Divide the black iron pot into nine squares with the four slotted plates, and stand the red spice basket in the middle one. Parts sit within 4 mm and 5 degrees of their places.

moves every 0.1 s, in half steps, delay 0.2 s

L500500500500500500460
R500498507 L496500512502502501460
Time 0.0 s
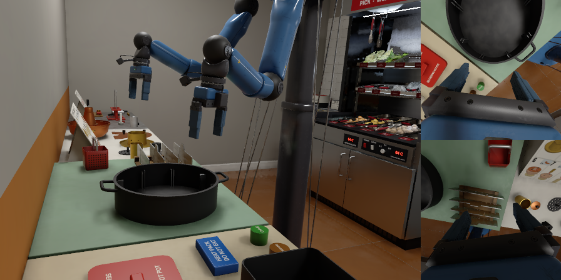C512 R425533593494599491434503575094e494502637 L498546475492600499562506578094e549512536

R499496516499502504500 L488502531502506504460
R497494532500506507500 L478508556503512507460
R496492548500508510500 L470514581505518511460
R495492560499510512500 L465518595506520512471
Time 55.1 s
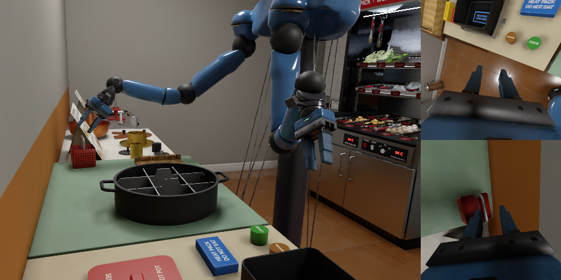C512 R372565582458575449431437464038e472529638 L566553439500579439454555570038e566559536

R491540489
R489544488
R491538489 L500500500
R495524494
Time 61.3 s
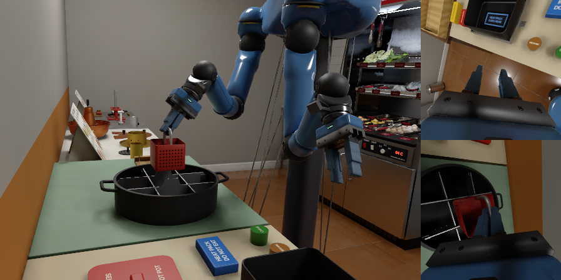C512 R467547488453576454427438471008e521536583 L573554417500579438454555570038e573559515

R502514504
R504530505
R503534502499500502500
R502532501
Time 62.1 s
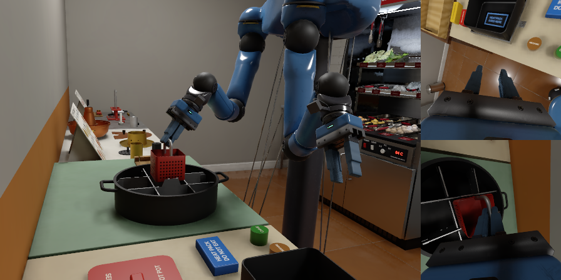C512 R467557489453575454428437472008e523540586 L573554417500579438455555570038e573559515

R500546500
R500542500
R502536501
R502530501
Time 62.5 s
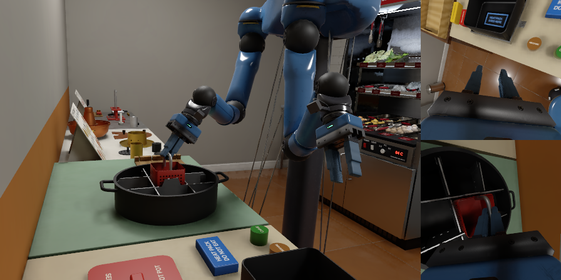C512 R467567489453575454428437472008e524542588 L573554417500579438455555570038e573559515

R502520501
R502512501
hold
R502500501
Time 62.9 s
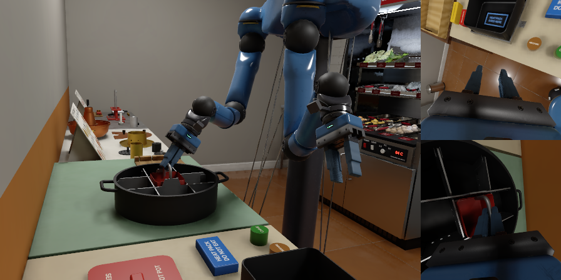C512 R467575489453575454428437472008e524543590 L573554417500579438455555570038e573559515

hold
hold
R499502502500500500530
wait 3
R500498500
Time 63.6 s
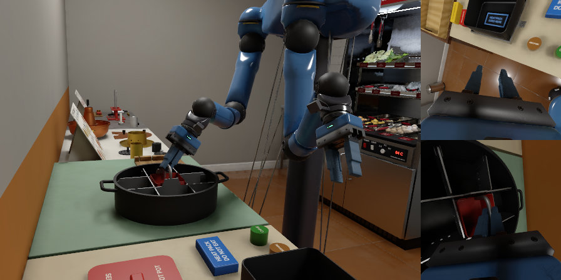C512 R467575489453575454428437472008e524543590 L573554417500579438454555570038e573559515

hold
hold
hold
R504490505
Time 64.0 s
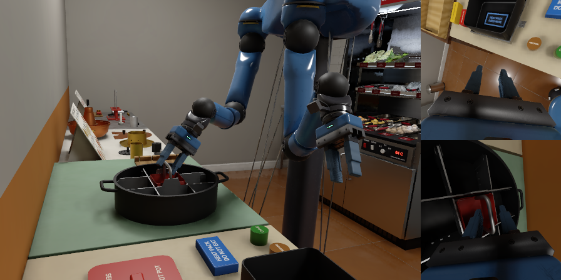C512 R467575489453575454428437472038e524543590 L573554417500579438455555570038e573559515

R509476511
R521462527
R531446546
R538442561
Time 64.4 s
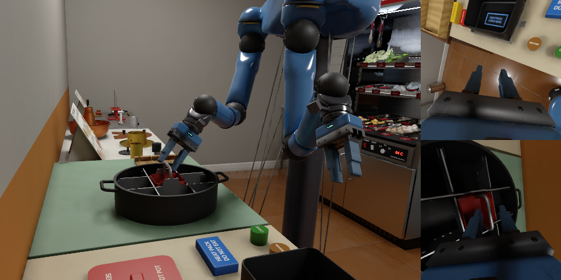C512 R469572491453575454428437472038e525544591 L573554417500579438455555570038e573559515

R543446571
R542454580
R541462585
R538470582
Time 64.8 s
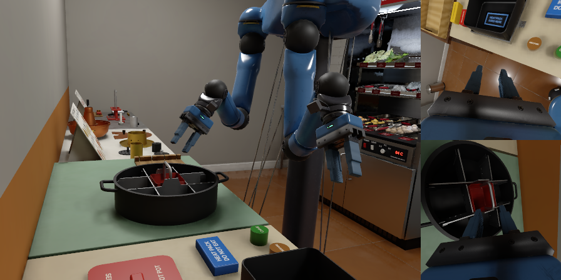C512 R478560505453575453428437472038e529550599 L573554417500579438454555570038e573559515

R535478576
R528486561
R520490545
R511496527
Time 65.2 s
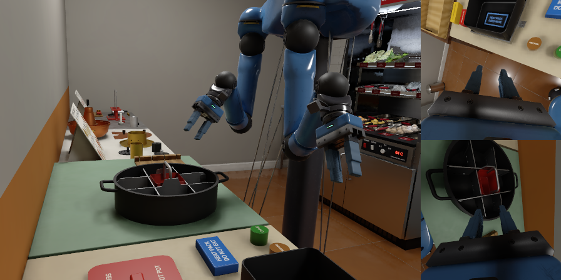C512 R486553522453575453428437472038e534555610 L573554417500579438454555570038e573559515

hold
hold
hold
R500498500
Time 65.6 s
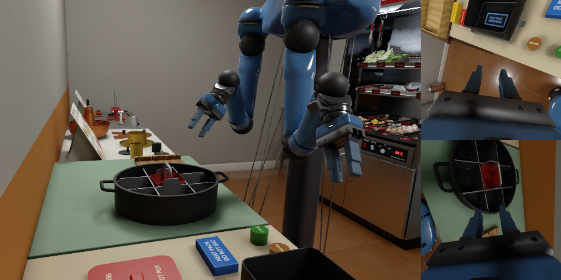C512 R488553527453575454428437472038e536557614 L573554417500579438454555570038e573559515

hold
hold
hold
hold
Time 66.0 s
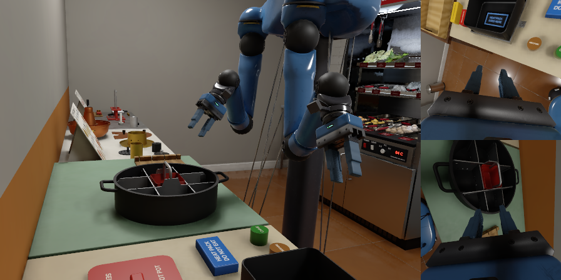C512 R488552527453575454428437472038e536557614 L573554417500579438454555570038e573559515

hold
hold
hold
hold
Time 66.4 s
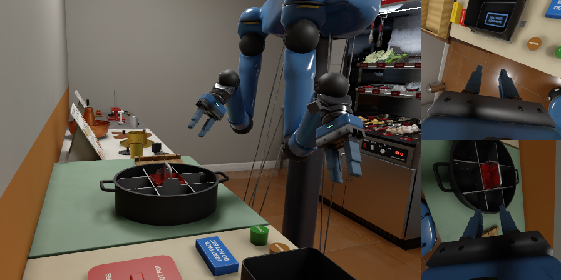C512 R488552527453575454428437472038e536557614 L573554417500579438454555570038e573559515

hold
hold
hold
hold
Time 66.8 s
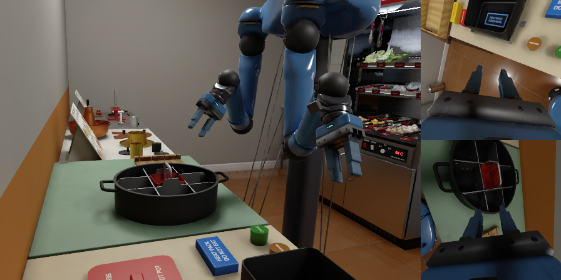C512 R488552527453575454428437472038e536557614 L573554417500579438454555570038e573559515

done
